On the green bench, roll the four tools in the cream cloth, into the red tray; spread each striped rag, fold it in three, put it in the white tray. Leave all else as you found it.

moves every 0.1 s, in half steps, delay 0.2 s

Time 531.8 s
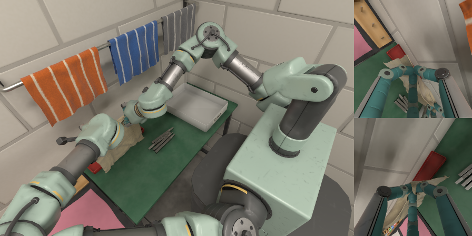C545 R446637389443568546554573458001t500492643i508504643m492504643e526568407 L419631356443568546447427542000t500509643i505497642m495497641e443580261

hold
hold
hold
hold
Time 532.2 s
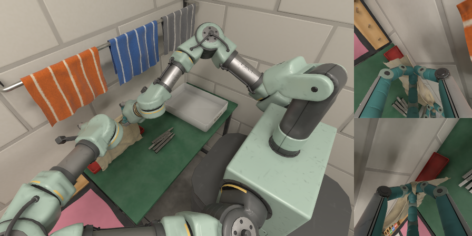C545 R445637390442567546553574459001t500492643i508504643m492504643e526568406 L418631357442567547447425541000t500509644i505497642m495497641e443580261

hold
R506498502 L506498502
hold
hold
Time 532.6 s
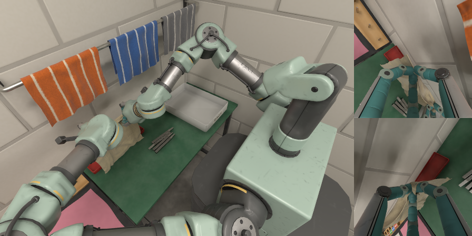C545 R445637390442567546553574459001t500492643i508504643m492504643e526568406 L418631357442567547447426541000t500509644i505497642m495497641e443580261

L504496502
R504496502
hold
hold
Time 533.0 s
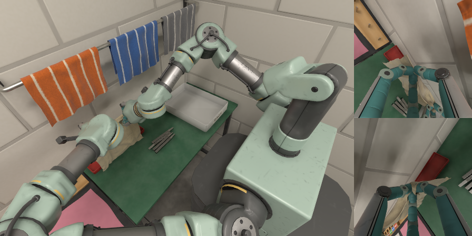C545 R445637390442567546553574459001t500492643i508504643m492504643e526568406 L418631357442567547447426541000t500509644i505497642m495497641e443580261

hold
hold
hold
hold
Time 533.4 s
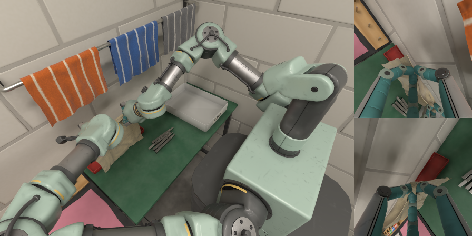C545 R445637390442567546553574459001t500492643i508504643m492504643e526568407 L418631357442567547447426541000t500509644i505497642m495497641e443580261

hold
hold
hold
hold
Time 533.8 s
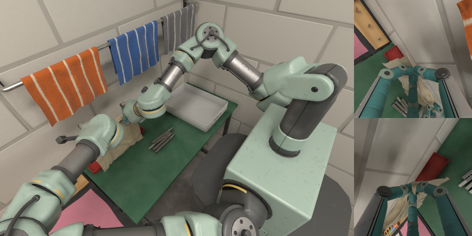C545 R445637390442567546553574459001t500492643i508504643m492504643e526568407 L418631357442567547447426541000t500509644i505497642m495497641e443580261

hold
hold
hold
hold
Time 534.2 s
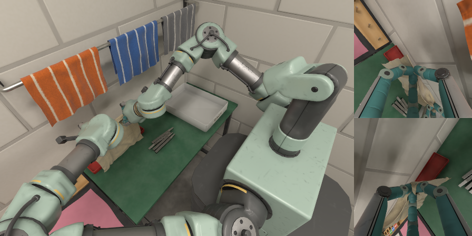C545 R445637390442567546553574459001t500492643i508504643m492504643e526568407 L418631357442567547447426541000t500509644i505497642m495497641e443580261

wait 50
R503502499
R501506498498500499500
R499512497497500497500 L504498502498500499500
R500514496
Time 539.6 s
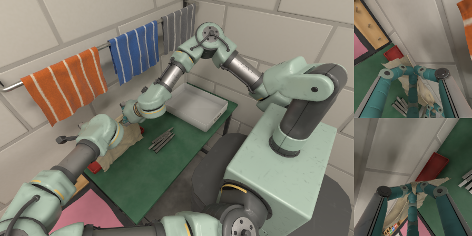C545 R445638390442567546553574459001t500492643i508504643m492504643e526568407 L418631357442567547447426541000t500509644i505497642m495497641e443580261

R498518495496500494500 L504498500
R499522493495500496500 L504498500498500499500
R499522493494500493500
R499524493 L504498500498500499500
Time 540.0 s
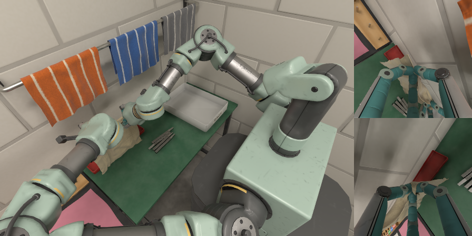C545 R444641389444570545555572457001t500492643i508504643m492504643e524571406 L419631357442568546447426542000t500509644i505497642m495497641e443580261

R496522494495498496500 L506496500498500499500
R496524494495498496500
R496524494493500495500 L504496500498500499500
R499524493496500494500 L504498500
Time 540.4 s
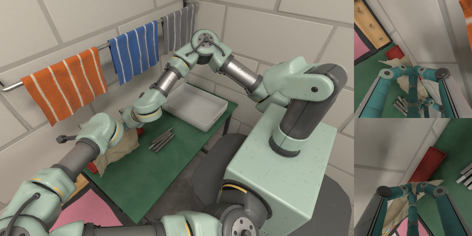C545 R443646388446573542558568455001t500492643i508504643m492504643e523574407 L419631357443569545446427542000t500509643i505497642m495497641e443580262

R499522493496500494500 L504498500498500499500
R498518495
R499514497497500497500
R501510498496500498500
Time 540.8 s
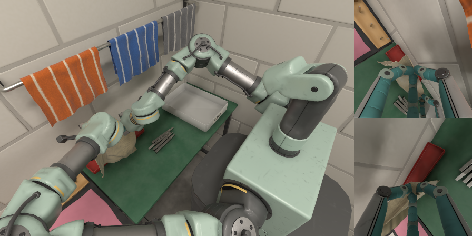C545 R442650387448575541560566454001t500492643i508504643m492504643e521577406 L419631357443569545446428543000t500509643i505497642m495497641e443579262

hold
R503502499498500499500
hold
hold
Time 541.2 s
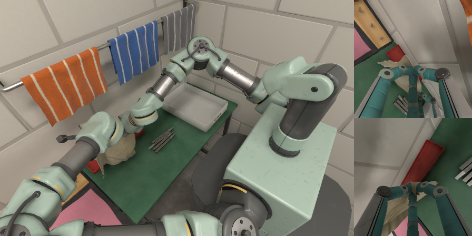C545 R442652387449577539560564453001t500492643i508504643m492504643e520579407 L419631357443569545446428543000t500509643i505497642m495497641e443579262

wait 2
R509496499 L507502499498500499500e502496505
R513496499 L509508495499500497500
R519496497 L514514493497500497500
R522496494499502497500 L517518490496498494500
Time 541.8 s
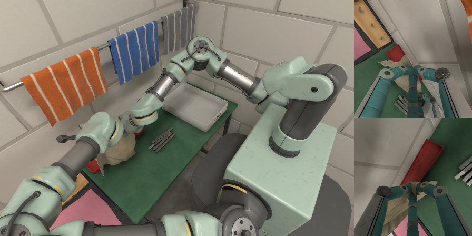C545 R442652386449577539560564453001t500492643i508504643m492504643e521579407 L419632357444570544445428544000t500509643i505497642m495497641e443579262

R525498491497502497500 L521522487494498493500
R528500490496500494500 L524524484495500491500
R529506488496500494500 L525524482493500491500
R530510486494500493500 L528522479493500491500
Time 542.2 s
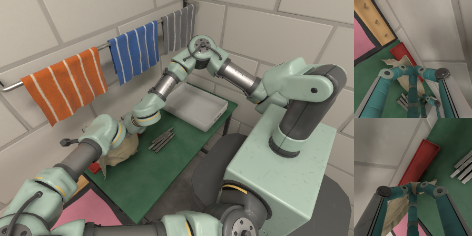C545 R446652385451578539561562451001t500492643i508504643m492504643e521578407 L422636355446573542442432545000t500509643i505497642m495497641e443580262

R529516484494500493500 L530520480491500490500
R528518486494500493500 L531520478493500491500
R526520485494500493500 L530520480491500490500
R526518485494500493500 L530522480493500491500
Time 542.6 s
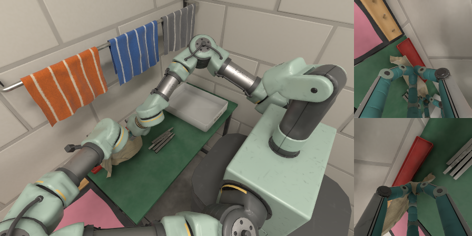C545 R450655382454581536564558450001t500492643i508504643m492504643e522578408 L427640351451578539439437548000t500509643i505497642m495497641e443581261

R526518485494500493500 L527522481491500490500
R526516485494500493500 L529522482493500491500
R526516485495500491500 L527522481493500491500
R526516485495500491500 L527522481492500492500e497502501
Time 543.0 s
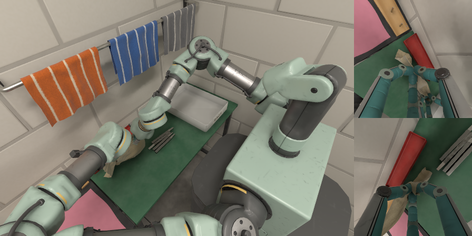C545 R454659380458584533566554448001t500492643i508504643m492504643e521580409 L431645347455582535435443551000t500509643i505497642m495497641e443581260

R523516486495500491500 L527524481492500492500e497502501
R523516486494500493500 L527524481491500490500e498502504
R523516486492500492500 L527526481491500490500
R523516486492500492500 L527524481493500491500
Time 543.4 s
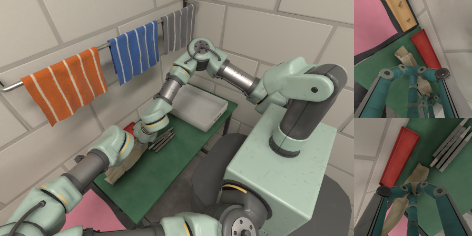C545 R458662377462587531569549446001t500492643i508504643m492504643e521581409 L436649344460586532432449553000t500509643i505497642m495497641e442582260

R523516486494500493500 L527524481493500491500
R523518486494500493500 L527524481493500491500
R523518486494500493500 L527524483493500491500
R521520485493500491500 L527526483493500491500
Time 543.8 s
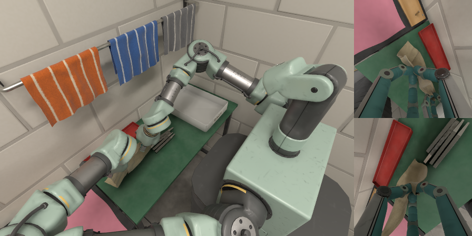C545 R462665374466590527571544445001t500492643i508504643m492504643e521584410 L440654341465589528430455555000t500509643i505497642m495497641e442583259

R521520485493500491500 L527526483491500490500
R521520485493500491500 L525526482491500490500
R521520487494500493500 L525526482491500490500
R523522488494500493500 L525526482493500491500
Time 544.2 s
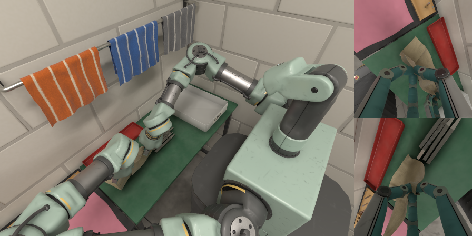C545 R465669372471593524573538443001t500492643i508504643m492504643e520586411 L444659338470592524427462557000t500509643i505497642m495497641e441585260

R523522488492500492500e497516503 L527526483493500491500
R523522488492500492500 L527526483493500491500
R521520487493500491500 L527526483491500490500
R521522487495500491500 L525528482491500490500
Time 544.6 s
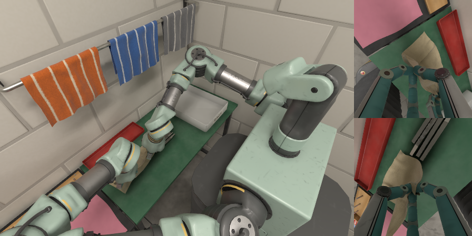C545 R469673369475595520574532442001t500492643i508504643m492504643e519589411 L448664334475595520425469558000t500509643i505497642m495497641e441588260

R519520486493500491500 L525528482491500490500
R519520486492500492500 L525528482493500491500
R519520486492500492500 L525526482493500491500
R521520487492500492500 L524526484493500491500e497508507
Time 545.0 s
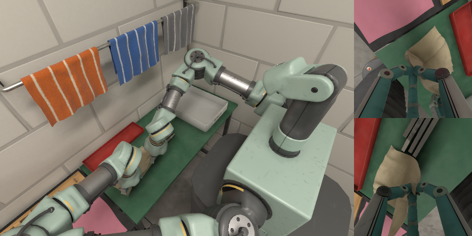C545 R472678367480597516576525440001t500492643i508504643m492504643e519592412 L453670331482597514423477560000t500509643i505497642m495497641e440590260

R520518489495500491500 L524526484491500490500e496506509
R518518488493500491500 L526528485491500490500e495514513
R517518490493500491500 L526528485491500490500e493520510
R518518488492500492500 L525528482491500490500e494520508
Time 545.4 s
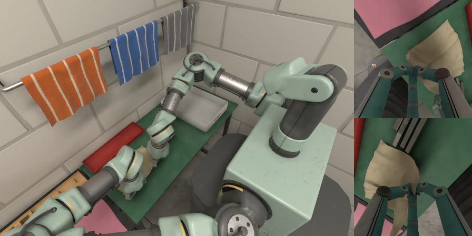C545 R475681365485598513577520440001t500492643i508504643m492504643e518596412 L456675328487599510422483561000t500509643i505497642m495497641e439592262

R517518490492502492500 L525526482491500490500
R518518488492500492500 L525526482491500490500
R518516488493500491500 L524526484491500490500
R518516488495500491500 L524528484491500490500
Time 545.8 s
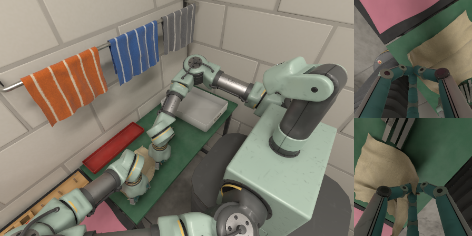C545 R478685362490599507578512439001t500492643i508504643m492504643e518599413 L461681325494600505422492561000t500509643i505497642m495497641e438595263

R518518488495500491500 L525528482491500490500
R518518488494500493500 L525528482493500491500
R518518488492500492500 L527526483493500491500
R520518489492500492500 L527526483493500491500
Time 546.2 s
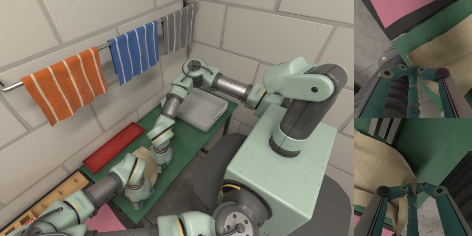C545 R480689360495600504578506438001t500492643i508504643m492504643e517603413 L464686322500600500421500562000t500509643i505497642m495497641e437598264

R520516489492500492500 L527524483493500491500
R517514490494500493500 L521520485493500491500
R515512491496500494500 L518516488494500493500
R512508492 L515512491496500494500
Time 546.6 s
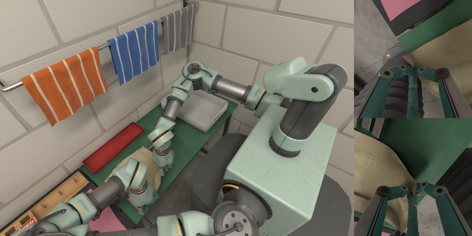C545 R483692358499600500579501438001t500492643i508504643m492504643e518606414 L468690319505600496421506562000t500509643i505497642m495497641e437602264

R509504495499500497500
hold
hold
hold
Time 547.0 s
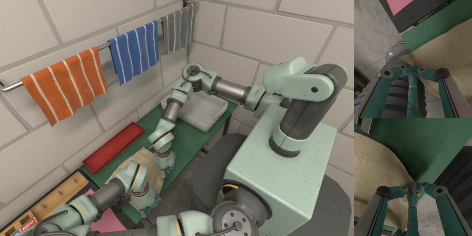C545 R484693357501600499579498438001t500491643i508504643m492503643e517608414 L470692318508600494422510561000t500509643i505497642m495497641e437603265

Rt500521486i473485477m527485477
R504500500t500509494i486493490m514493490 L503498499503500499500
R504502500501500503500t500494501i503502501m497503501
R507504499t500489504i509506504m491506504 L503498499505500498500
R509504499t500485503i513509504m487509504 L503498499506500496500
R511504500t500490503 L502498501508500497500
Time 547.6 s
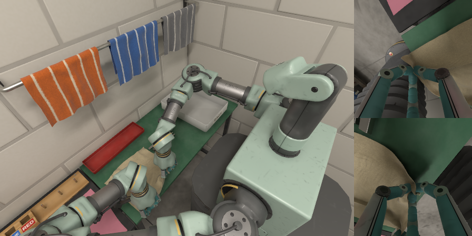C545 R485694357501600500579499438008t500487644i510505644m490505644e517608413 L470692318508600496422509562000t500509643i505497642m495497641e437604263

R515502500t500493500i508505501m492505501 L502498501509500495500
R517502501t500497500m497502500 L502498501508500497500
R522500500t500496500i503502500m497502500 L501498498509500495500
R523500501t500496500i503502500m497502500 L503498499508500497500
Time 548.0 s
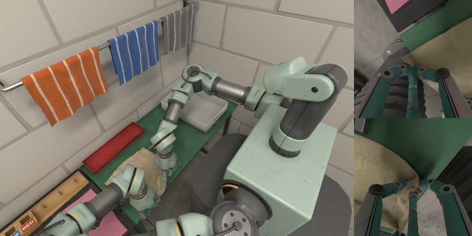C545 R486695357500600500579500438034t500476646i522512647m478512647e518609414 L470692318511599501422508562000t500509643i505497642m495497641e438605259

R523498501t500495500i504502500m496502500 L501498498507498494500
R523498501m497502500 L503498499506500496500
R522498500t500496500i504502500m496502500 L503498499507500494500
R523498501t500497500i503502500m497502500 L503498499508500497500
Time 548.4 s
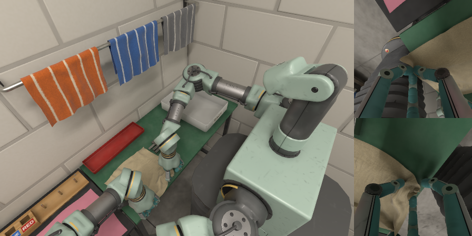C545 R490695357500600500579500438042t500470647i525514647m475514647e518609415 L469692318514599505422508562000t500509643i505497642m495497641e439606255

R523498501t500495500i504503500m496503500 L503498499509500495500
R524498499 L503498499508500497500
R524498499 L503498499509500495500
R524498499 L502498501508500497500
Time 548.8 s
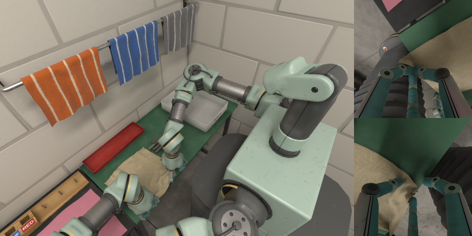C545 R494695357500600500579500438053t500465647i529517647m471517647e519609417 L470692317517598510422507563000t500509643i505497642m495497641e440607251

R524498499m499500500 L500498500509498495500
R522498500 L502498501508500497500
R520498500 L503498499509500495500
R517498501 L503498499506500496500
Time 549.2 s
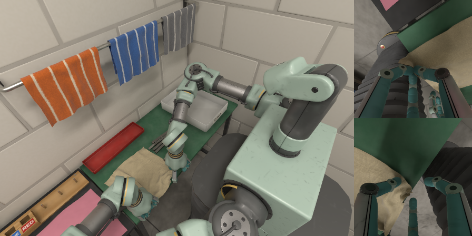C545 R497695357500600500579500438054t500465647i530518647m470517647e520609418 L469692318519597514422506563000t500509643i505497642m495497641e441608247

R515496500 L503498499507500494500
R515496500 L502498501506500496500
R513492501 L500498500509500495500e507500483
R511490500 L502498501508500497500
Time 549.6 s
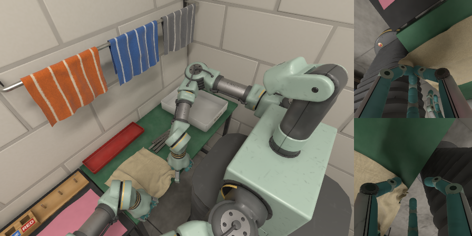C545 R499695357500600500579500438054t500465647i530518647m470517647e521609418 L469692318522596518423506563000t500509644i505497642m495497641e442610243

R511484500 L503498499509500495500
R511482500 L503498499508500497500
R509478499 L503500499506500496500
R507478499 L503498499506500496500
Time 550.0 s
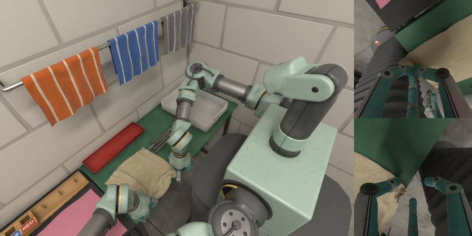C545 R501693357500600500579500438054t500465647i530518647m470517647e521608419 L469692318525594523423505563000t500509644i505497642m495497641e443610240

R504482500 L503498499
R504486500 L503498499505500498500
L502498501
R504494502
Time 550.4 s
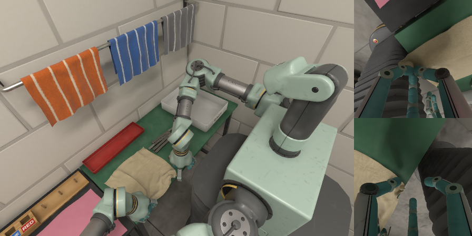C545 R501690357500600500579500438054t500465647i530518647m470517647e521606419 L469693317527593526423505563000t500509644i505497642m495497641e444611238

hold
hold
hold
R500490511
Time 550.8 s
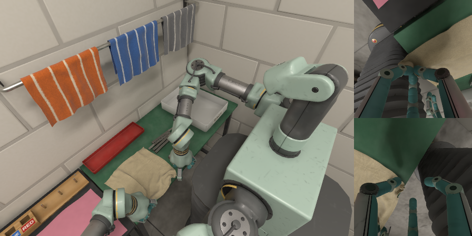C545 R501690357500600500579499438054t500465647i530518647m470517647e522605419 L469693318527593526423504564000t500509644i505497642m495497641e445611238

R496484520501500503500
R494476530
R493476532
R493476532
R494478530
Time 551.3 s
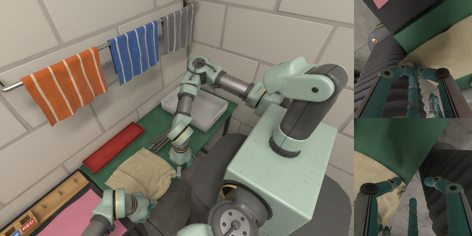C545 R500687360499600500579501438054t500465647i530518647m470517647e524603422 L469693318527593526423504564000t500509644i505497642m495497641e445611238

R495482522
hold
hold
hold
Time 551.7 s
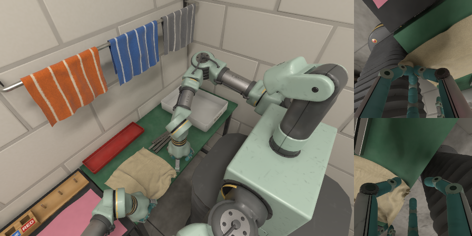C545 R499684365499600500579501438054t500465647i530518647m470517647e527600425 L469693318527593526423504564000t500509644i505497642m495497641e445611238

Ri501500500
Rt500493502i506503502m494503502
R504498500t500478505i519511504m481511504
Rt500463502i532519502m468519502
Rt500464499i535520498m466520498
